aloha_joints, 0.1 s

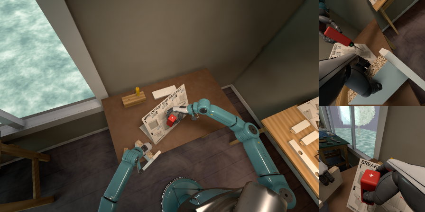R joints 91 15 -72 67 -86 56 -153, 595 55 1054, -29 48 -83, 86 51 -1, 35, tips 12 22 124, 19 72 126, 3 73 126. L joints 85 67 -83 109 93 -53 -31, 490 262 936, 11 10 -99, -40 92 5, 25, tips 18 -26 124, 24 -66 125, 3 -65 125. Torso joints 284. Base. Camera 321 295 1910, 41 -21 -89, -32 -94 7
[1.487, 1.165, -1.444, 1.894, 1.629, -0.932, -0.544, 0.26, 0.018, -0.026, 0.124, 0.024, -0.066, 0.125, 0.003, -0.065, 0.125, 1.592, 0.264, -1.251, 1.168, -1.508, 0.985, -2.672, 0.37, 0.012, 0.022, 0.124, 0.019, 0.072, 0.126, 0.003, 0.073, 0.126, 0.284, 0.000, 0.000, 0.000]

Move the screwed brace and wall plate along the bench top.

[1.437, 1.216, -1.412, 1.868, 1.746, -0.885, -0.837, 0.11, 0.023, -0.068, 0.104, 0.020, -0.038, 0.112, 0.004, -0.052, 0.119, 1.593, 0.266, -1.251, 1.171, -1.508, 0.985, -2.669, 0.21, 0.017, 0.064, 0.106, 0.020, 0.042, 0.115, 0.005, 0.056, 0.120, 0.285, 0.000, 0.000, 0.000]
